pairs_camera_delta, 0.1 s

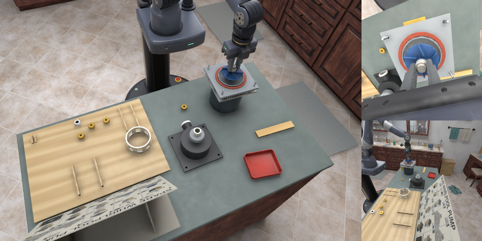R 199 -202 1003, -4 55 83, 92 -30 24, 22. Base. Camera 1782, 3 -55 -83

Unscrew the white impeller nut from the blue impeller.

position x=+1 y=-2 z=-2 rotation rx=+0.0 ry=+0.0 rz=+0.0 grip=+12 | base forward=+0 left=+0 turn_left=+0.0
